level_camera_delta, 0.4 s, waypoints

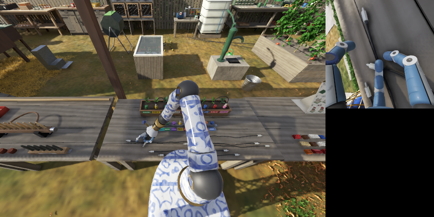R -144 807 339, -61 74 -29, 66 67 33, 42, tips 0 -63 147, 15 9 146, -7 2 141. Base. Head 0 51. Camera 826, 0 78 63, 100 0 0

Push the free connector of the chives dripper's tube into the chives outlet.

R499502499500500500508t500503500i502501500m490508505 B500500500 E500500
